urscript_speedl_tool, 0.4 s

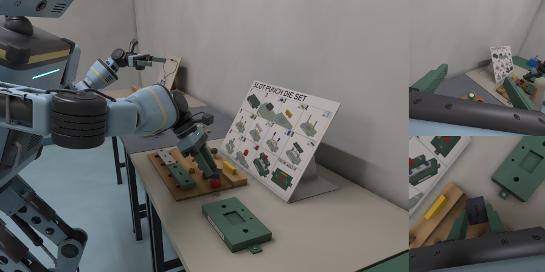R 9 385 797, 50 86 -13, -28 2 -96, 36. L -228 151 1467, 91 7 -41, -41 4 -91, 110. Camera 1260, -1 34 94, 100 2 0

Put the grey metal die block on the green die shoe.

speedl(in_tool([0.068, 0.108, 0.043, -0.37, 0.00, 0.60]), a=5) # right
rq_move(255) # right
speedl(in_tool([0.000, 0.000, 0.000, 0.00, 0.00, 0.00]), a=5) # left
rq_move(0) # left
